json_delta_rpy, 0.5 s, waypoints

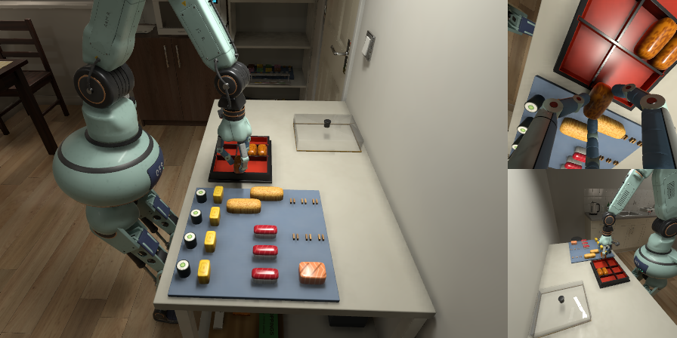R 348 -84 82, 0 0 -100, 100 0 0, 46, tips 0 -13 147, 36 21 147, -34 20 147. Base. Camera 424 -834 641, -2 79 -62, 100 3 0

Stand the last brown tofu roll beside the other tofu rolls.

{"arm": {"position": {"x": 0.2, "y": 99.3, "z": -0.1}, "rotation": {"roll": 0.1, "pitch": 0.1, "yaw": 0.0}, "grip": 0.22, "thumb": {"thumb_x": 0.0, "thumb_y": 2.4, "thumb_z": -1.0}, "index": {"index_x": -3.1, "index_y": -1.5, "index_z": -0.4}, "middle": {"middle_x": 3.2, "middle_y": -1.9, "middle_z": -0.7}}, "base": {"forward": -0.5, "left": 0.3, "turn_left": 0.0}}
